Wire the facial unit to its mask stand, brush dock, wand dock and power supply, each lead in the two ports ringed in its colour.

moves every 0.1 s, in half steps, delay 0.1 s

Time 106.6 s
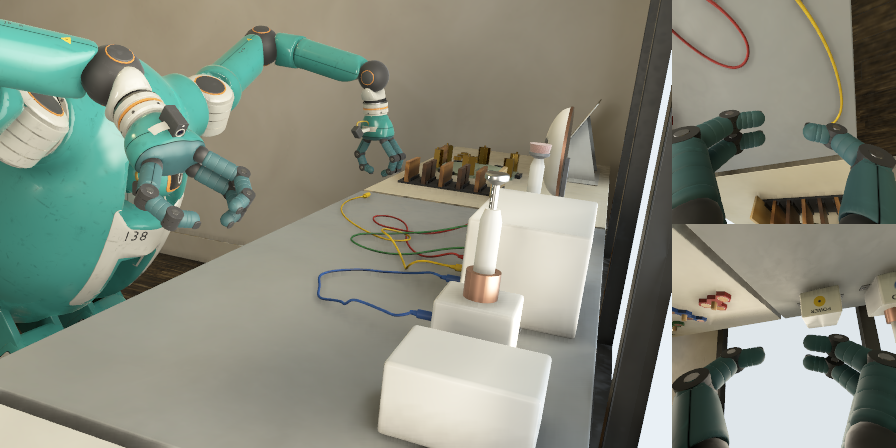C515 R472546423563557448564500577037t500472629i512527630m488527630e367503424 L531572658514599505425507566037t500528630i512474630m488474630e452500677

L486516606501466501500e472498506
L490520585501472501500
L493520555503480500500
L497516528501490499500
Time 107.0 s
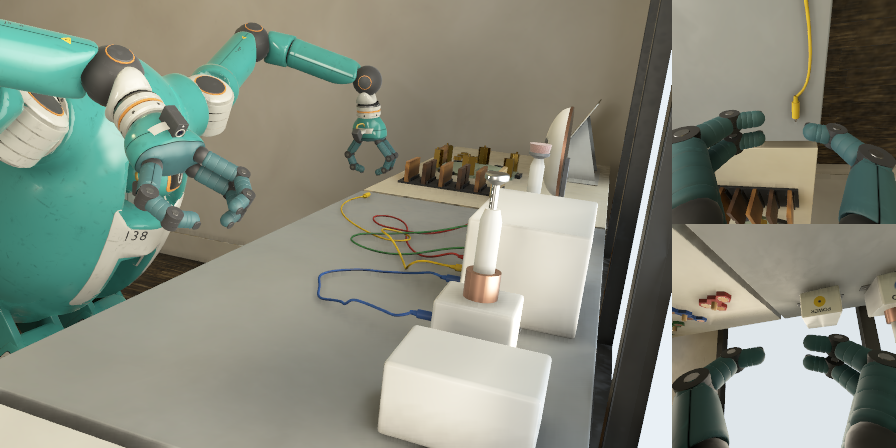C515 R472546424563558448564500577037t500472629i512527630m488527630e367503424 L528576677512599509413507548037t500528630i512474630m488474630e449500678

L499508510
hold
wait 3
L500500497
hold
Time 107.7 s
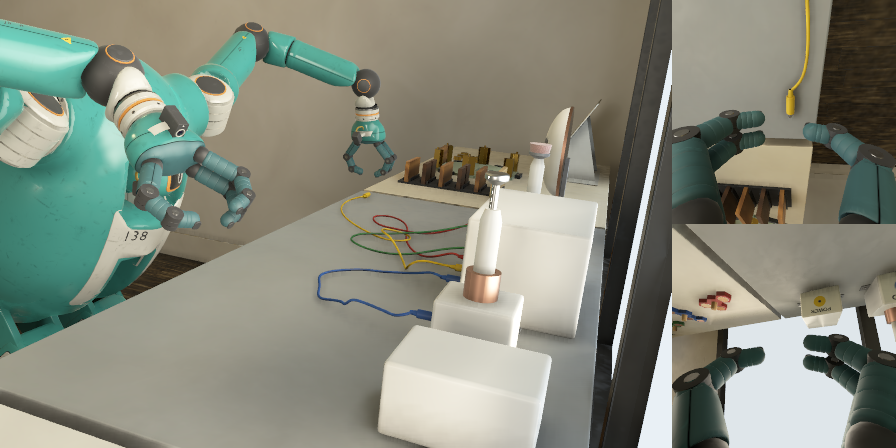C515 R472546423563558448564500577037t500472629i512527630m488527630e367503424 L528577678513599509412507547037t500528630i512474630m488474630e449500678

hold
L496518499499496499500t500498500i500502500m500502500
L496538499497494494500t500495500i500505500m500505500
L494548500497494494500
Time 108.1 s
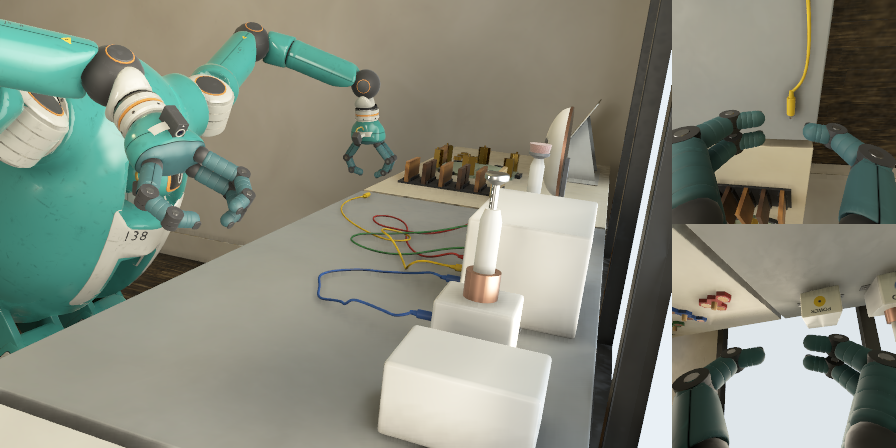C515 R472546423563558448564500577037t500472629i512527630m488527630e367503424 L527580677513599509411508546035t500527630i512474630m488474630e448500678

L494550500497494494500i500505500m500505500
L494546500t500498499i500505500m500505500
L497538500499498499500t500498500
L500524500t500497500i500505500m500505500
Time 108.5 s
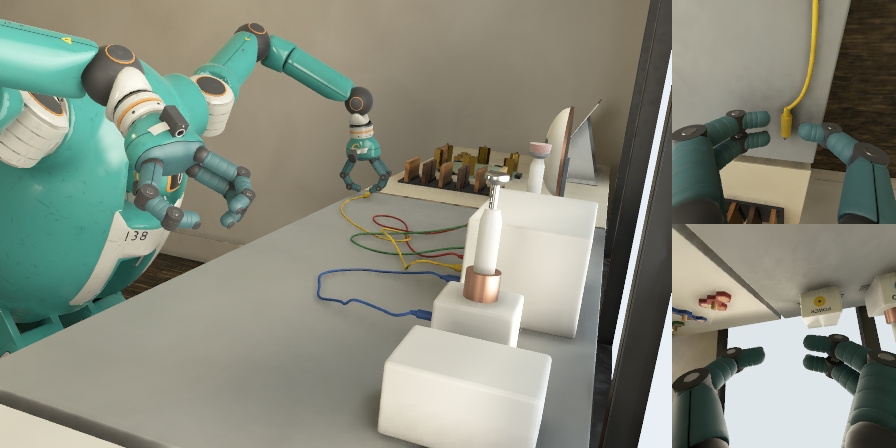C515 R472546423563558448564500577037t500472629i512527630m488527630e367503424 L526590677516598508410512542025t500522629i512480630m488480630e450500678

L500512500t500497500i500505500m500505500
L500506500t500497500
Lt500497501i500505500m500505500
Lt500497501i500505500m500505500
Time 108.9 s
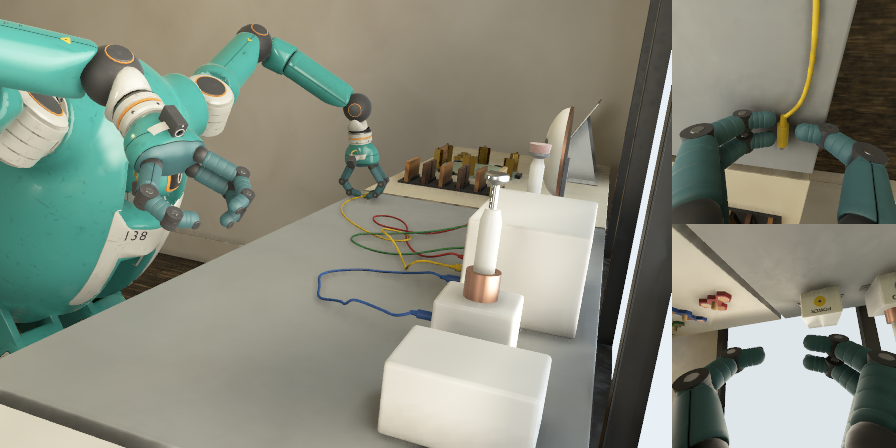C515 R472546423563557448564500577037t500472629i512527630m488527630e367503424 L526592678516598508410512542017t500519628i512485630m488485630e450500678

Lt500497501
Lt500497501i500505500m500505500
Lt500497501i500505500m500505500
Lt500496501i500505500m500499500
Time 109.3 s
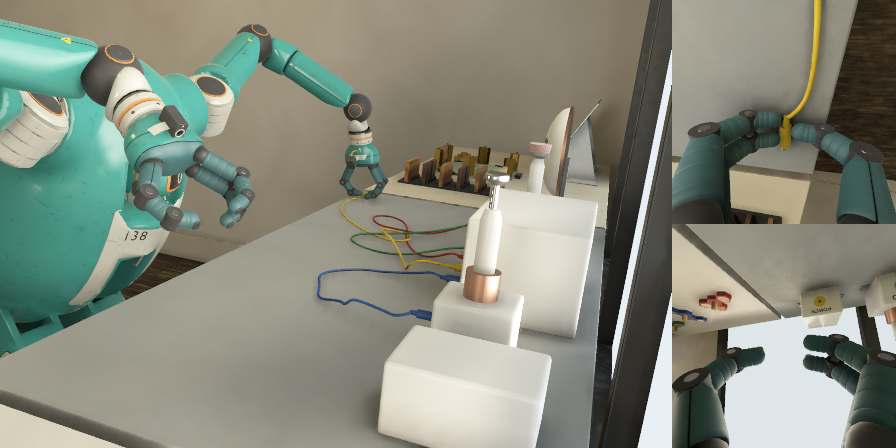C515 R472546423563558448564500577037t500472629i512527630m488527630e367503424 L526592677516598508410512542008t500515628i512490630m488490630e450500678

Lt500501501i500500501m500501500
Lt500491496i500507496m500508496
Lt500483488i500515490m500517490
Lt500476481i500520485m500522485
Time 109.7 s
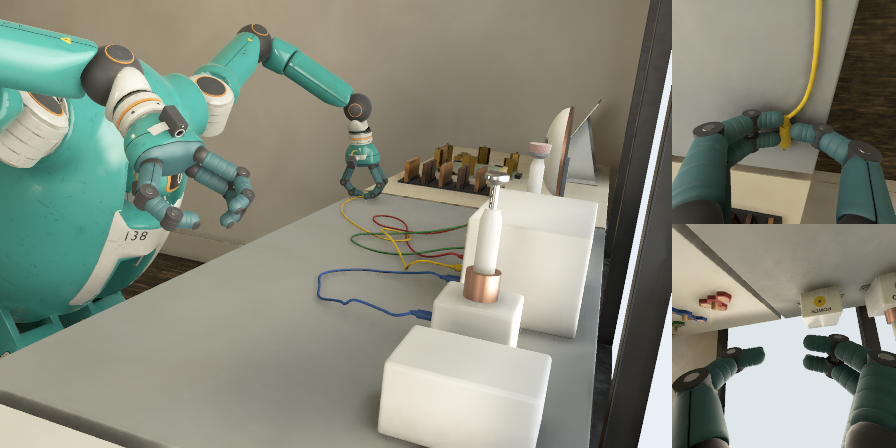C515 R472546423563558448564500577037t500472629i512527630m488527630e367503424 L526592677516598508410512542005t500514629i512492630m488491630e450500678

L500502500t500477482i500520486
L500500500t500477482
hold
Lt500476482m500522486
